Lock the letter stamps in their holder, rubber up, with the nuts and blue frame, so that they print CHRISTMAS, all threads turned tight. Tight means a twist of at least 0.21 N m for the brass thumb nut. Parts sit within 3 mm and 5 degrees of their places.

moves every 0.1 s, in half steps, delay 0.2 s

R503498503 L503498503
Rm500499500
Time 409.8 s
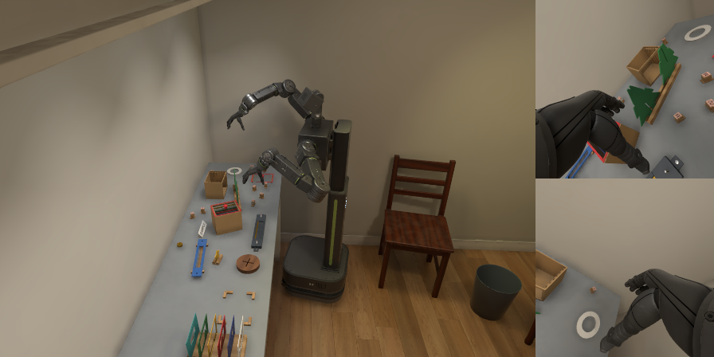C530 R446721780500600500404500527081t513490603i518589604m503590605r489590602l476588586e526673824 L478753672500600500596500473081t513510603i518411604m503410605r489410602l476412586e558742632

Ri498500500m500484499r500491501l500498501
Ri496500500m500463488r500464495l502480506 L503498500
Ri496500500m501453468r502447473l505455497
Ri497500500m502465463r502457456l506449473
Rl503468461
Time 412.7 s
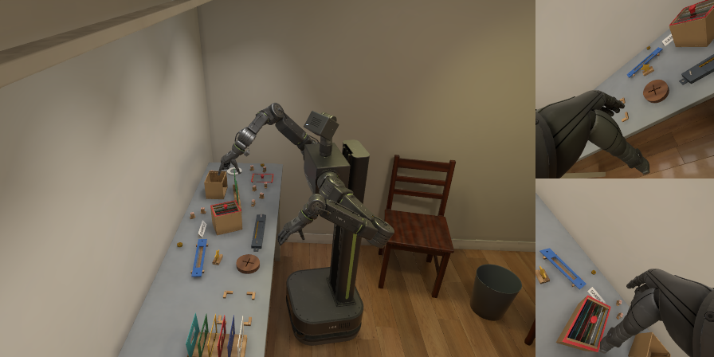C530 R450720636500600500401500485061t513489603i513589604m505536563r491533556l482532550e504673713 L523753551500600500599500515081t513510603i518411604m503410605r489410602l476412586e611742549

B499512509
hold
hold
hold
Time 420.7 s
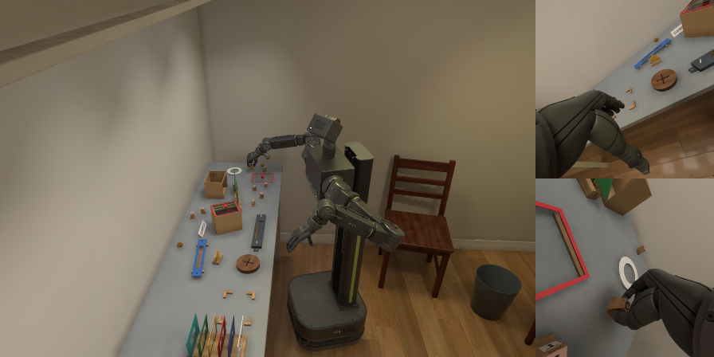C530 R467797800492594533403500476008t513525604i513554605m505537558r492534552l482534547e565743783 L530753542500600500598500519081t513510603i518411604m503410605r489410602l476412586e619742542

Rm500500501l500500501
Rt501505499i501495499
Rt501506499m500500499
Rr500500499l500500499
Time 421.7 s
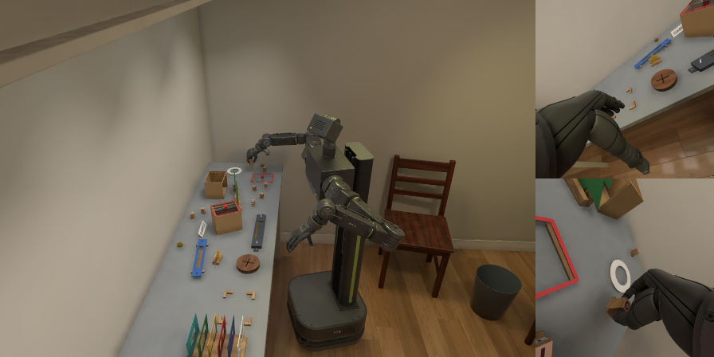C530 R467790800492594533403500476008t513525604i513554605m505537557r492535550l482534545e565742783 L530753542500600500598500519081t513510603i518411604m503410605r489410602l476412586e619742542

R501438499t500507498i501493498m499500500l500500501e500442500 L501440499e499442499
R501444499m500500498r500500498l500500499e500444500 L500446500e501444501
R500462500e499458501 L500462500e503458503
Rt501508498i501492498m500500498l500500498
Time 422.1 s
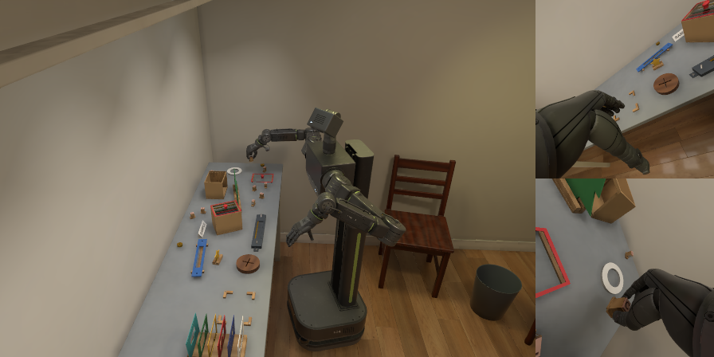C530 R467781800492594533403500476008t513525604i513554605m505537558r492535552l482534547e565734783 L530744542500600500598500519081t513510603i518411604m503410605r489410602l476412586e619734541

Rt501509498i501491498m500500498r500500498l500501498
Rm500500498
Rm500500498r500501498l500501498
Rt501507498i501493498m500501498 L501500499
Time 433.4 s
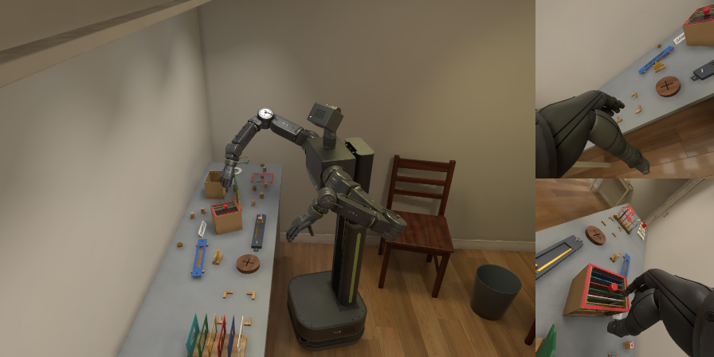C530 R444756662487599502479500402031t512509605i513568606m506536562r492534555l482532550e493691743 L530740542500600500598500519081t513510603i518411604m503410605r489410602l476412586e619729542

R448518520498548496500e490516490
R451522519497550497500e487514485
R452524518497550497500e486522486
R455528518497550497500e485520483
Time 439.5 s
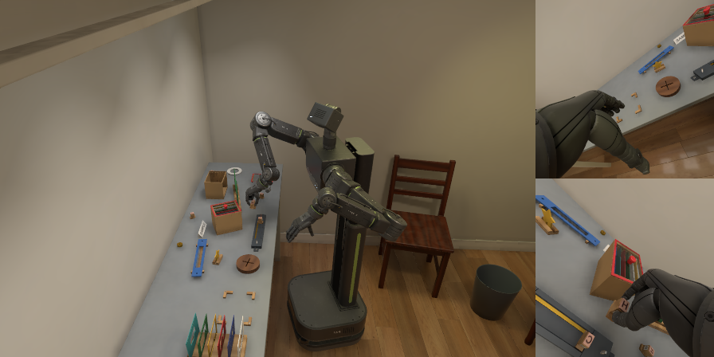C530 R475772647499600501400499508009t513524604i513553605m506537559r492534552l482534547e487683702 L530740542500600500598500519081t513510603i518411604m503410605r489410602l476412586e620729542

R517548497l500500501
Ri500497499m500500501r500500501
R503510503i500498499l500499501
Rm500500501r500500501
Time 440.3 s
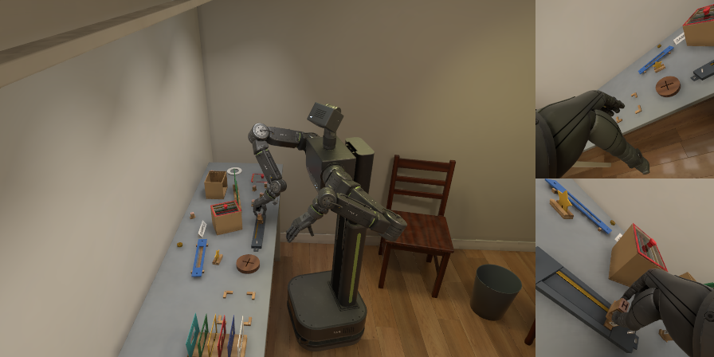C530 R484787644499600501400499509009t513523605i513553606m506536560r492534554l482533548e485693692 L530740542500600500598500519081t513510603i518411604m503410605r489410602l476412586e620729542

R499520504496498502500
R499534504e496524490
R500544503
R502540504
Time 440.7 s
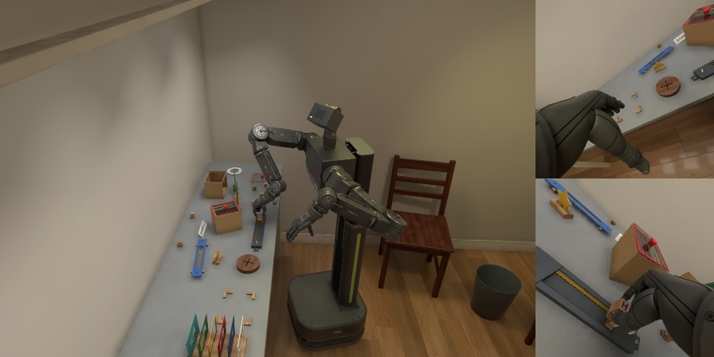C530 R484789644499600500400499509009t513523605i513553606m506536561r492534554l482533549e485694692 L530740542500600500598500519081t513510603i518411604m503410605r489410602l476412586e620729542

R503530503
R503516503
R504508501
R504504504
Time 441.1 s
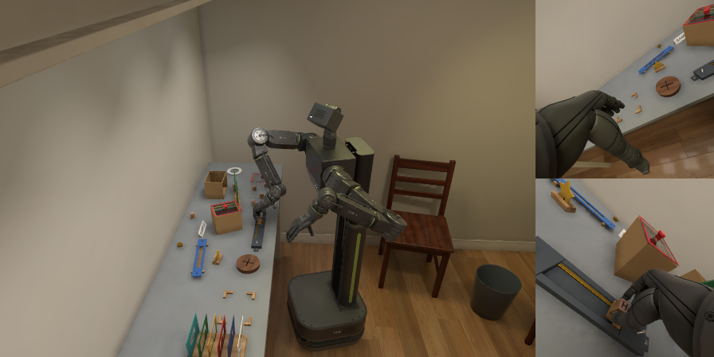C530 R484795644499600499400499509009t513523605i513553606m506536561r492534554l482533549e484699690 L530740542500600500598500519081t513510603i518411604m503410605r489410602l476412586e620729542

R503506503
R502506504
hold
hold
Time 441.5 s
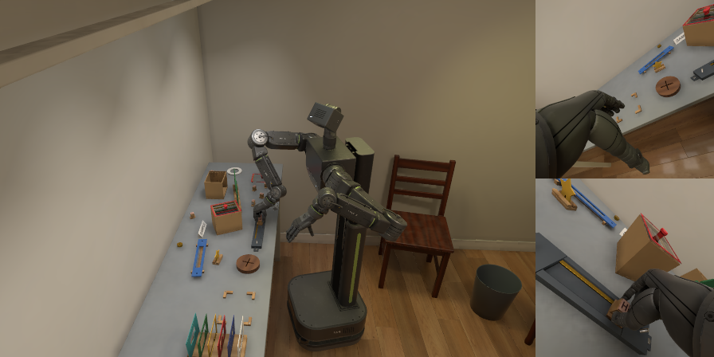C530 R484797644499600499400499509010t513522605i513553606m506536561r492534554l482533549e484700690 L530740542500600500598500519081t513510603i518411604m503410605r489410602l476412586e620729542

hold
R501494501
R501488501
R501482501
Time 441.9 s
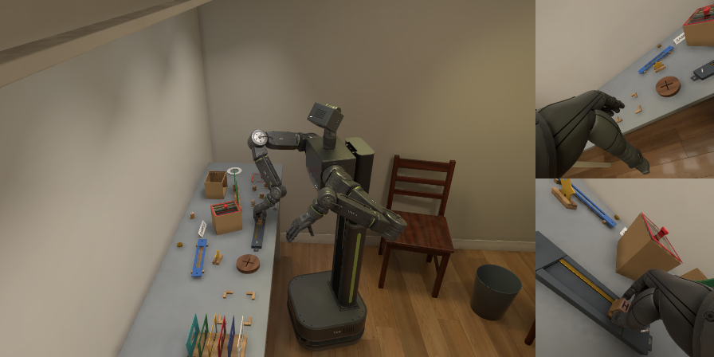C530 R484797645499600499400499509010t513522605i513553606m506536561r492534554l482533549e483701690 L530740542500600500598500519081t513510603i518411604m503410605r489410602l476412586e620729542

R503482503
R503486503
hold
hold
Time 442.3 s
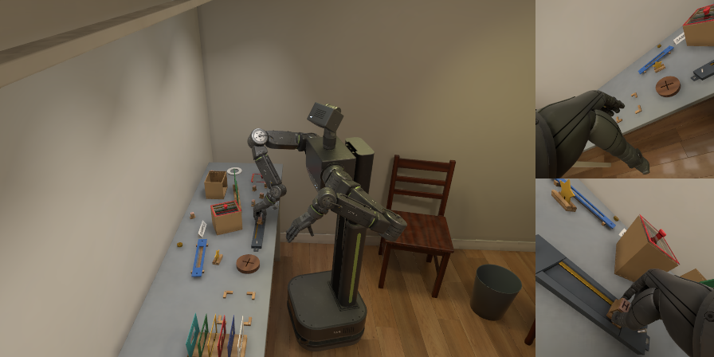C530 R484795644499600499400499509010t513522605i513553606m506536561r492534554l482533549e484699691 L530740542500600500598500519081t513510603i518411604m503410605r489410602l476412586e620729542

hold
R497500503498502490500
R496500502498502482500
R496502502e492514531
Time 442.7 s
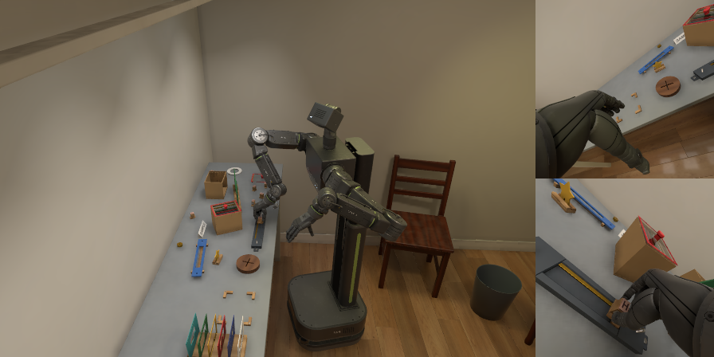C530 R484794645499600499400499509010t513522605i513553606m506536561r492534554l482533549e484698691 L530740542500600500598500519081t513510603i518411604m503410605r489410602l476412586e620729542

R497506503498500490500e492522526
R500512503
R500514503
R504512501
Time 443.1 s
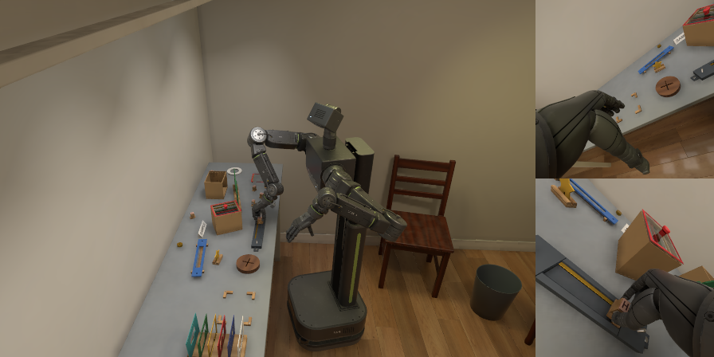C530 R484795645507600498401507509010t513522605i513553606m506536561r492534554l482533549e483700695 L530740542500600500598500519081t513510603i518411604m503410605r489410602l476412586e619729542

R506508503
R504506504
R502506504
hold
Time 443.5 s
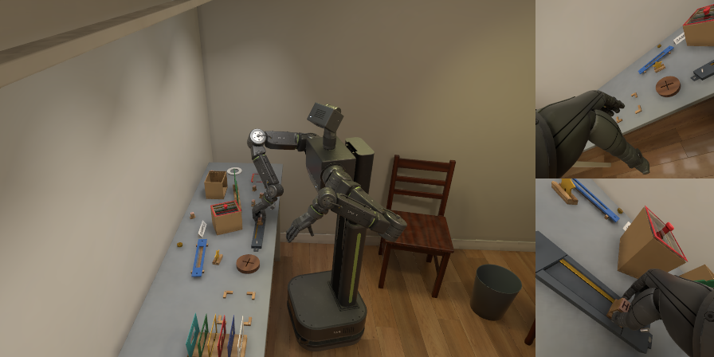C530 R484797644507600498401508509010t513522605i513553606m506536561r492534554l482533549e482702696 L530740542500600500598500519081t513510603i518411604m503410605r489410602l476412586e619729542

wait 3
R503500503t500501500i500499500
R503502503t499500500i500499500
Rt500499500i500501500
R501496501t500498500i500502500
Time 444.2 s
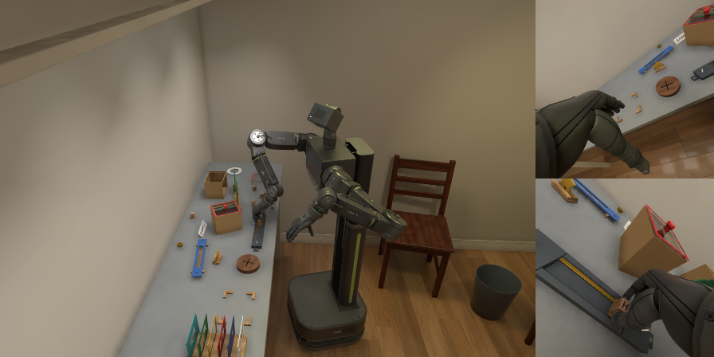C530 R484798645507600498401507509010t512522605i513553606m506536561r492534554l482533549e482703696 L530740542500600500598500519081t513510603i518411604m503410605r489410602l476412586e619729542

R501480501t501497500i500503500
R500462503500498500500i500504500
R500444508504488501500t500493500i500509500l500500501
R499434513507476501500t500489499i500513499m500500501r500500501
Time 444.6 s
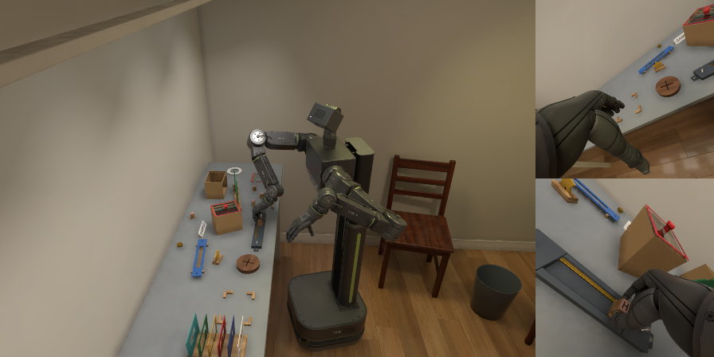C530 R484797645507600498401508509013t512520605i513555606m506536561r492534554l482533549e482703696 L530740542500600500598500519081t513510603i518411604m503410605r489410602l476412586e619729542

R498436526510466501500t500491499
R495446540511460503500i500506500e515436548
R491458553513456504500t500499500
R490470562511454505500
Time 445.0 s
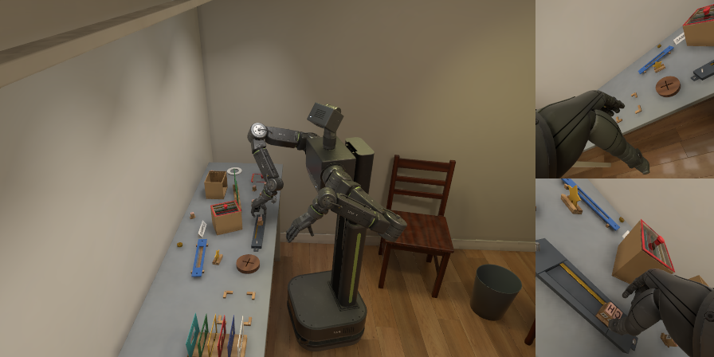C530 R484788646507600502400507499028t513511605i513567605m506536562r492534555l482533550e483694701 L530740542500600500598500519081t513510603i518411604m503410605r489410602l476412586e619729542

R490480565511454505500e513474582
R490486568511454505500e512494595
R490492568511456505500e512508603
R490494571510456507500e518516609
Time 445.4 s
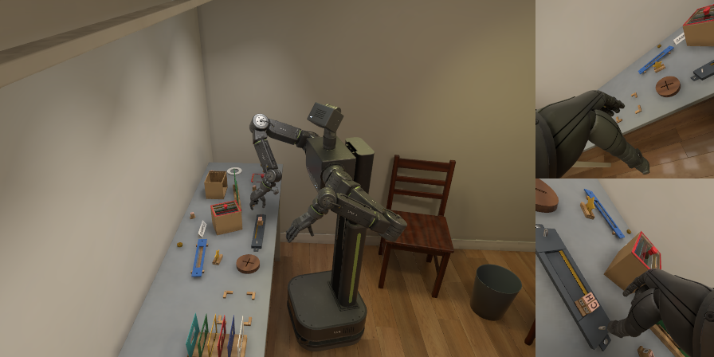C530 R482782656502599510404505474030t513510605i513569606m506536562r492534555l482533550e486687712 L530740542500600500598500519081t513510603i518411604m503410605r489410602l476412586e620729542

R490498571509456508500e524522611
R490500571510454510500e532524614
R492502569509454511500e541528614
R492502569509454511500e549530613
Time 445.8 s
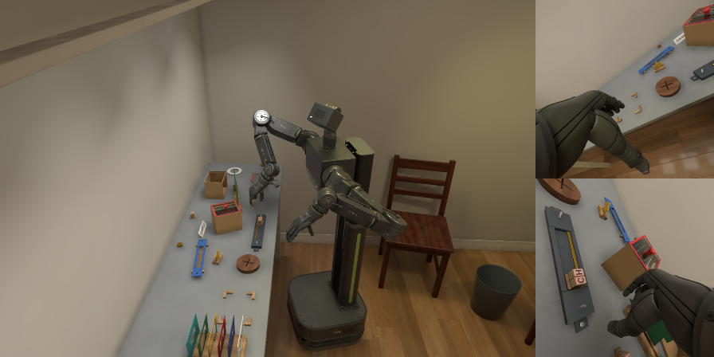C530 R480781666496599516412504453030t513510605i513569606m506536562r492534555l482533550e488688730 L530740542500600500598500519081t513510603i518411604m503410605r489410602l476412586e620729542

R490504571507456510500e559530612
R490506571507456510500e569544613
R492512569506454511500e580558616
R493518568505454513500e586568604
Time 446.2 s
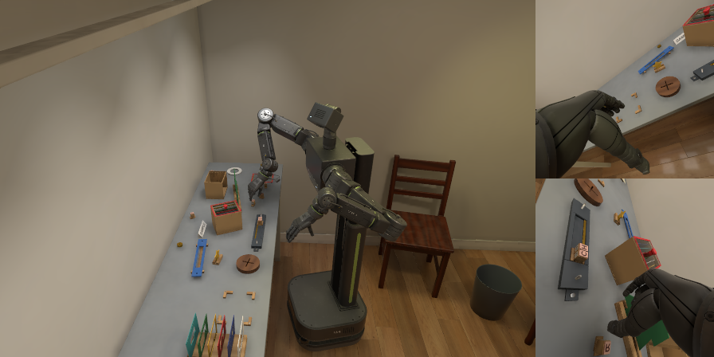C530 R477781679485597518430502429030t513510605i513569606m506536562r492534555l482533550e496693749 L530739542500600500598500519081t513510603i518411604m503410605r489410602l476412586e620729542

R494526561505458513500e580570585
R495534548503462511500e564560561
R496540530503472508500e538550536
R499540516502482507500e519542518
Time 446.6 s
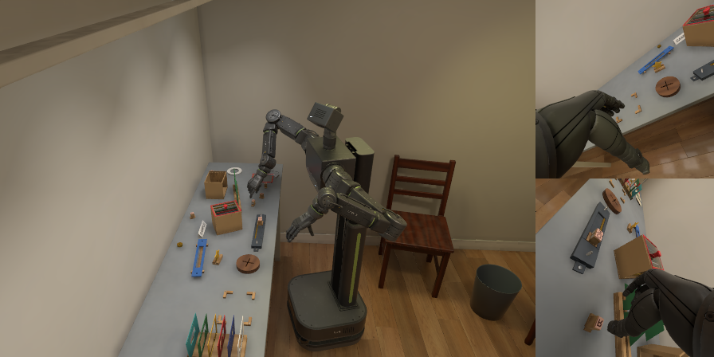C530 R475784690474595516450501413030t513510605i513569606m506536562r492534555l482533550e509703767 L530739542500600500598500519081t513510603i518411604m503410605r489410602l476412586e620729542

R502530507e506530506
Re503516503
R501504501500498500500
hold
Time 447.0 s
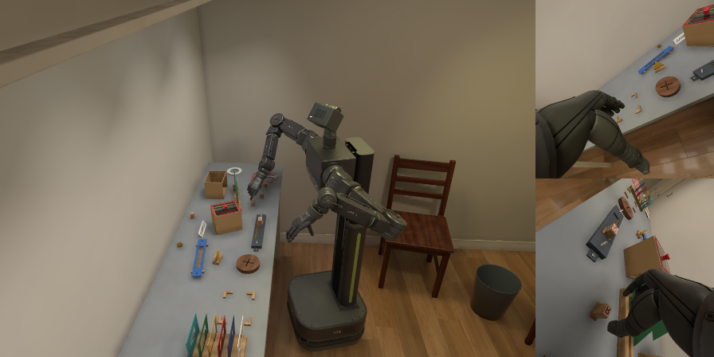C530 R474790693469594513462500408030t513510605i513569606m506536562r492534555l482533550e514711771 L530740542500600500598500519081t513510603i518411604m503410605r489410602l476412586e619729542

hold
hold
R500518503500496500500t500506500i500495500
R500534506500494500500t500512500i500489500e499526501
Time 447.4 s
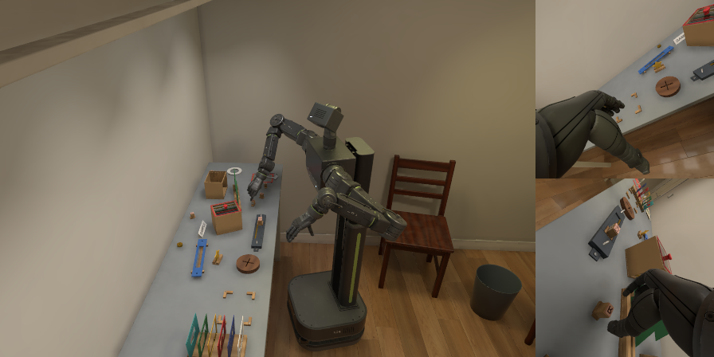C530 R474791693468594513462500407030t513510605i513569606m506536562r492534555l482533550e514711771 L530739542500600500598500519081t513510603i518411604m503410605r489410602l476412586e619729542

R499546507500494500500t500512500i500488500e499536501
R500544506t500505500i500494500e501540501 Le500504500
R500534503t500506499i500493499m500500499e501532501
R501520501t500501500i500497500m499500500e503520503
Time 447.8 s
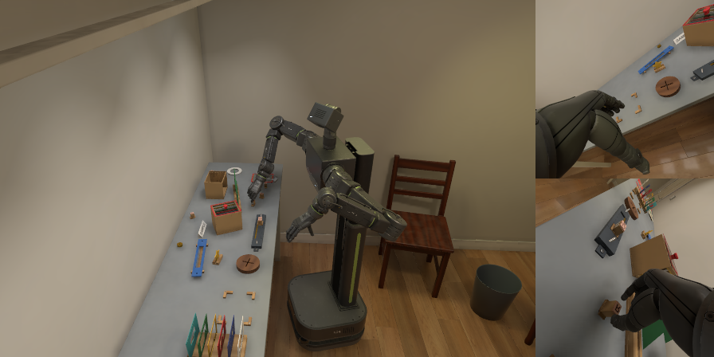C530 R474795694468594512465500406016t513519605i513560606m506536562r492534555l482533550e513714771 L530739542500600500598500519081t513510603i518411604m503410605r489410602l476412586e619729542

R501510501t500502499i500497499e501510501
Rt500508498i501491498m500500499r500500499l501500499e501504501
Rt501515496i502485495m500500497r500500497l501500498
Rt502517495i503483494
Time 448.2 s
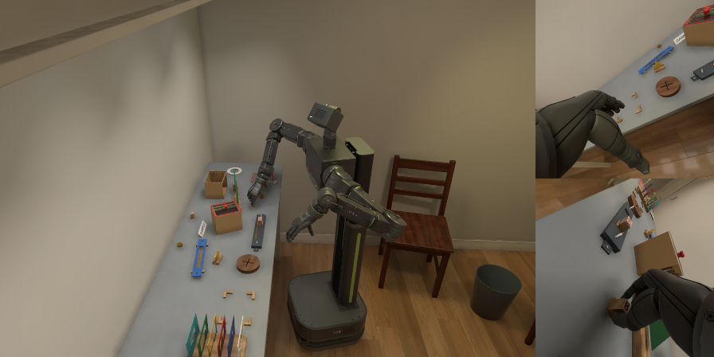C530 R474800694468594512465500406010t513523604i513554605m505536562r492534555l482533550e513718771 L530739542500600500598500519081t513510603i518411604m503410605r489410602l476412586e619729542

Rm500500497l500500498
Rt501514496i502486495m500500497r500500498l500500498
Rt501512496i501488496r500500498
Rt501511497i501489497m500500497r500500498l500500498
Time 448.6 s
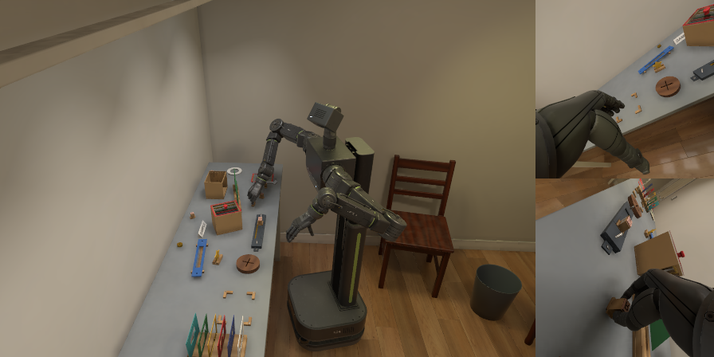C530 R474800694468594512465500406007t513525604i514552605m505536558r492534552l482533547e513718771 L530739542500600500598500519081t513510603i518411604m503410605r489410602l476412586e619729542

R503500500t501510497i501491497r500500498
Rt501509498m500500498r500500498l500501498
Rt501507499i501493498m500500498r500500498
Rt501506498m500501498r499501498
Rt501506498i501494498m500501499l500501499
Rt501506499i501495499
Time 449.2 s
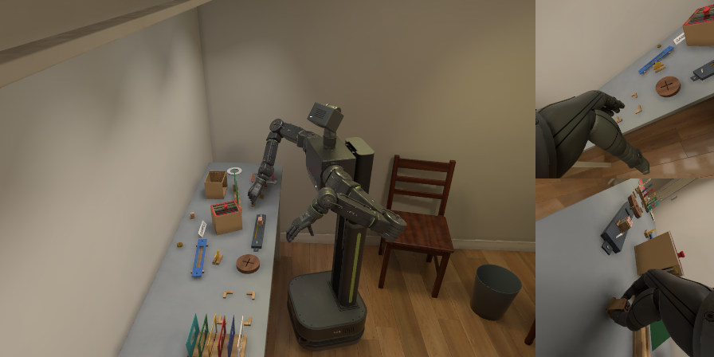C530 R474800694468594512465500406008t512524604i513552605m505537554r492534549l482534544e513718771 L530739542500600500598500519081t513510603i518411604m503410605r489410602l476412586e619729542

Rt501507499i501494499m500500501r500501500
R501490501t501509498i501492498
R501476501t501508498m500501500r500501499e514496511
R501454499499494501500t501505498i501494498e526496516
R501432496497484500500t501503499i501496499m500500501r500500501l500499501e536490523
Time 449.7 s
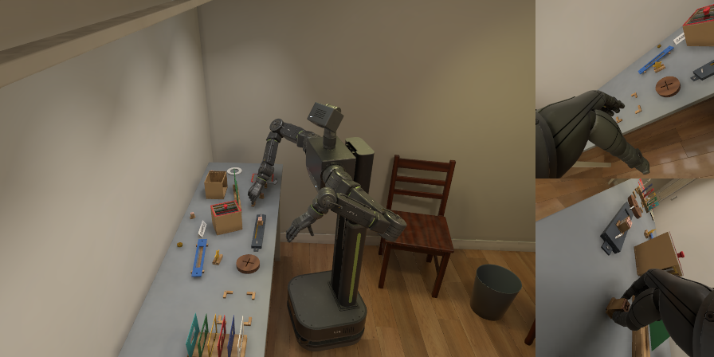C530 R474799694468594512465500406008t513524604i513553605m505537554r491536548l482535543e513718771 L530739542500600500598500519081t513510603i518411604m503410605r489410602l476412586e619729542

R505420486494474500500i500497499m500499502r500499502e533486520
R508418472492464500500t500505499i500495499m500499503l501499502e520484514
R512426453490458499500t500506499i501494498m500500501l501500501e500486497
R514440433489456497500t500507499i501493498e471480481
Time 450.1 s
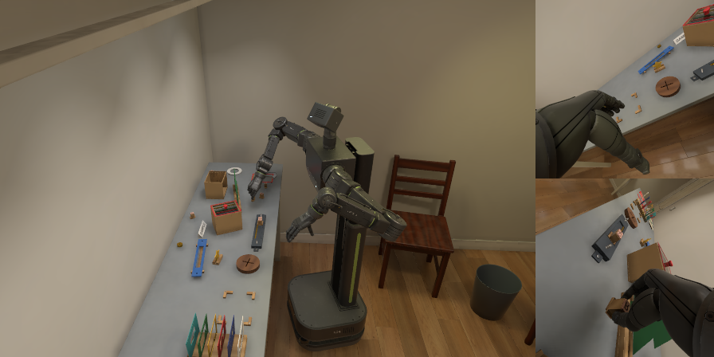C530 R474789692467594507474499403009t513524604i513553605m505537555r492535549l482534544e518717774 L530739542500600500598500519081t513510603i518411604m503410605r489410602l476412586e619729542

R515458420489456497500m500500499l500500499
R516472413489456497500r500501499
R519484410490456496500
R518492409489456495500t501506499i501495499
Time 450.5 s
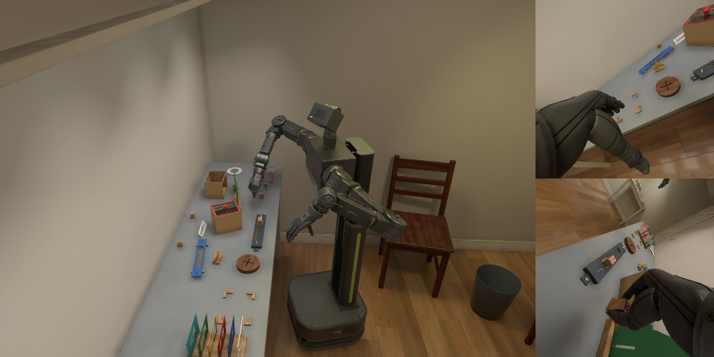C530 R476779681468595494499493400008t513524604i513552605m505537555r492535549l482534545e515714773 L530739542500600500598500519081t513510603i518411604m503410605r489410602l476412586e619729542

R519496408490456493500t500505499
R518500409490456493500t500504499i500496499m500500501r500499501l500500501
R519502408491456495500t500503499i500497499m500500502r500499502
R519504408490454493500t500502499m500500503l501500502
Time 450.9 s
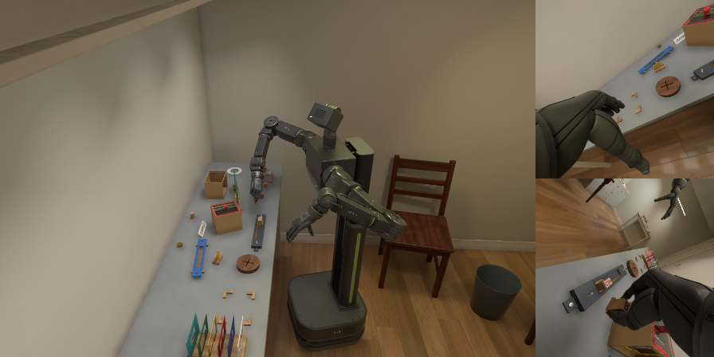C530 R479778665475595481524487404008t513524605i513553605m505537555r492536549l482534544e503711763 L530739542500600500598500519081t513510603i518411604m503410605r489410602l476412586e619729542

R519510408490454493500i500498500m500500503r500499502l501499502e443544421
R519518410491456492500t500503499i500496499r500499502e449552418
R515530423491458492500t500507498i501493498r500500501
R512546445493460493500t500506499m500500499r500501499l500501499
